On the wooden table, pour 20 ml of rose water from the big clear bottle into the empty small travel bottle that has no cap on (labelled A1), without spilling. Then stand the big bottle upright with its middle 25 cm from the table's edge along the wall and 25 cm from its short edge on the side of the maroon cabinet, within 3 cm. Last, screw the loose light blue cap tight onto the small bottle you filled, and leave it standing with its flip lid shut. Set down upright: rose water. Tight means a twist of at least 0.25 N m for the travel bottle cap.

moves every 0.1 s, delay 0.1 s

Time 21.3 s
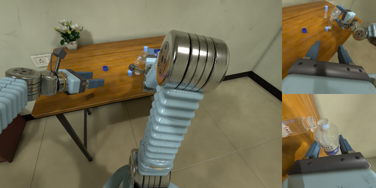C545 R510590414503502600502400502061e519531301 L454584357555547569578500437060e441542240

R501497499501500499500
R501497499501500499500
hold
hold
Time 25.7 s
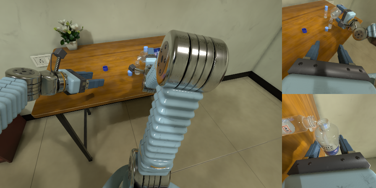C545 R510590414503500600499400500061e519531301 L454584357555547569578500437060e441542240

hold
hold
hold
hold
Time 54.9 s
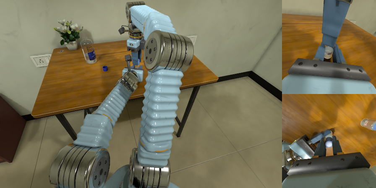C545 R492596404500600500544500590024e514540327 L493605407518527595598501482028e465581273

R501498499500513500500
R501498499500524500500
R500498499500532500500
R501498499500537500500
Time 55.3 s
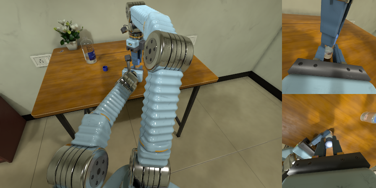C545 R492596404500600500566500575025e514540327 L493605406519527594598501480028e464581273

R501498499500536500500
R501498498500526500500
R501498497500513500500
R501498497500505500500
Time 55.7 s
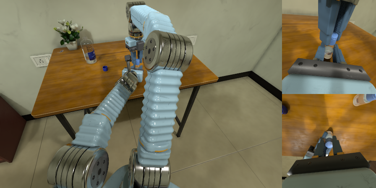C545 R492596404500600501587500549025e513540326 L493605407519526595598501480028e465580273

R501498497499503500500
R500498497499503500500
R500499498499503500500
R500498497500503500500
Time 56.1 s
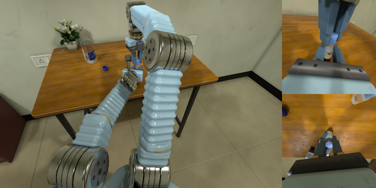C545 R492596404500600500589500546024e513540326 L493605406519526595598501480028e465580273

R501498497500503500500
R500498497500503500500
R500499497499503500500
R500499497499503500500
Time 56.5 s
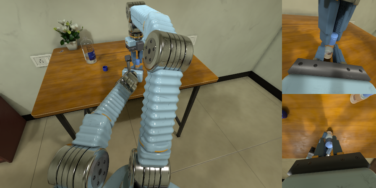C545 R492596404500600501590500543024e513540326 L493605407519526595598501480028e465580273

R500499497499503501500e496500501
R500498497499503501500e495499500
R500498497499503500500e495499500
R501498497499503500500e497500500
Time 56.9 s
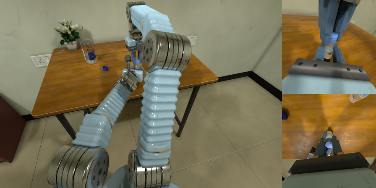C545 R492596404500600501592500540024e512539326 L493605406519526595598501480028e465580273

R501499497499503500500e496501501
R500500497499503500500e495501501
R500500497499503500500e494500501
Re494500500
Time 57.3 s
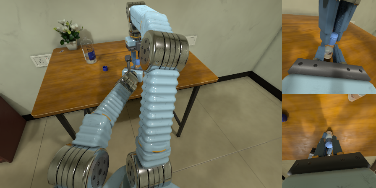C545 R492596404500600500593500537024e510539326 L493605406519526595598501480028e465580273

R500500497499503501500
R500499497499503500500e494500500
R500499497500503500500e493499499
R500498497500503500500e492499499
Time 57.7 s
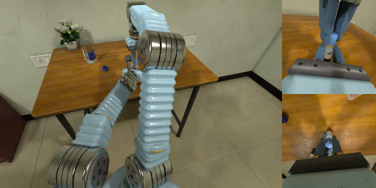C545 R492596404500600500594500534024e508539325 L493605407519526595598501480028e465580273

R500499497e493500500
R501500497499503500500e493500501
R500500497e493500502
R500500497499503500500e492500502
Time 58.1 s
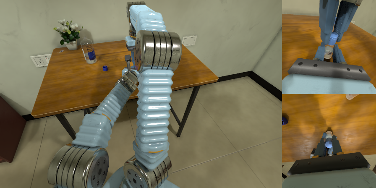C545 R492596404500600501595500531024e506538325 L493605407519526595598501480028e465580273

R500500497499503500500e492500501
R500499497499503500500e492500501
R500498497500503500500e492500500
R500499497500506500500e484500500
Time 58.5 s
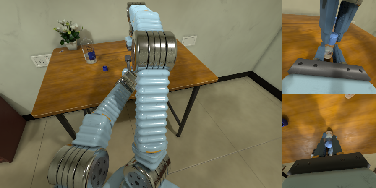C545 R492596404500600500596500528024e504538324 L493605407519526595598501480028e465581273

R500499497499512500500e471501499
R500498498499512500500e470501500
R500498498
R500498498501503500500
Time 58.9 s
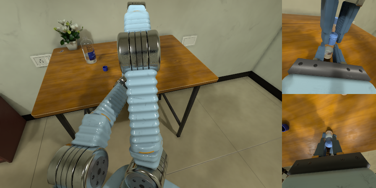C545 R492596404499600500599501516024e496538324 L493605407519526594598500480028e464580273

hold
hold
hold
R500498498500501500526
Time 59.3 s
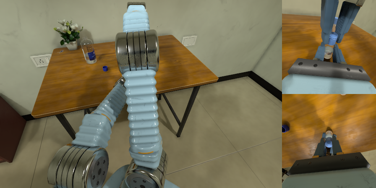C545 R492596404499600501599501516023e496538323 L493605407519526595598500480028e465581273

hold
hold
hold
L500498499500500500532
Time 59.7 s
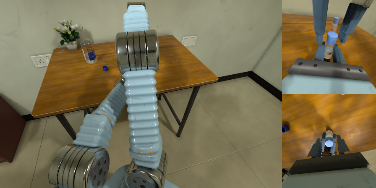C545 R492596404499600500599501515049e496538323 L493605407518527595598500481028e465581273

hold
L500499498
hold
hold
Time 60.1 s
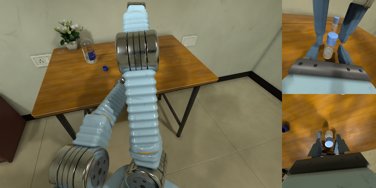C545 R492596404499600500599501515049e496538323 L493605407518527595598500481060e465581273

hold
R500497499
R500493499
R500490498
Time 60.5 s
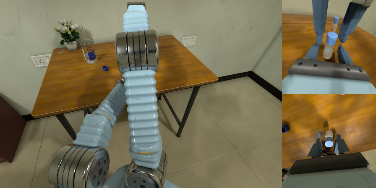C545 R492596404499600501599501515049e496538323 L493605407518527595598500481060e465581273

R501491498
Le496503502
hold
Le491505503
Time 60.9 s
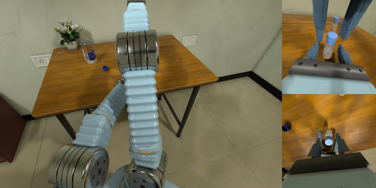C545 R492594404499600500599501515049e496538323 L493605407518527595598500481060e464581273

Le490505503
Le488506504
Le488507504
R500494498e494501501 L500497497e489505503
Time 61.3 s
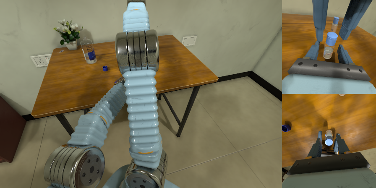C545 R493594404499600500599501515049e496538323 L493605407518527595598500481060e460583274

R500482498502500500500e491500498 L499496494e493496499
R499471497506500500500e495495490 L499494489e494484494
R500468496511500501500e504489479 L497493483e490476490
R501471495514500502500e506486470 L496491478e484473488
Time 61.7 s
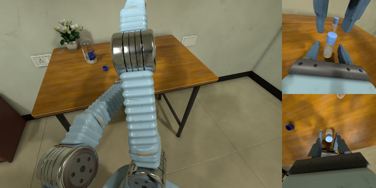C545 R492585403499600508599500515049e495536319 L493603404518527595598501481060e457578272

R501473494517500502500e497486465 L495490474
R500472493519500502500e482488459 L494489470
R501470493520500502500e473492459 L494487468
R503473494518500501500e474496467 L494486466
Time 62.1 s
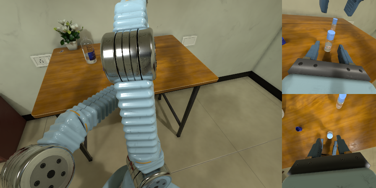C545 R492575402496595531599499515049e490531304 L490600394518526595598500481060e446568267

R503480496513500501500e482498477 L495487468
R502489497 L496490474
R501495498 L497493483
R501498499501501500500
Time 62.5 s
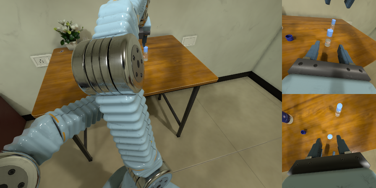C545 R493571401495591542599499515049e486530298 L489596384518526595598500481060e439561261

L499497497
hold
hold
hold
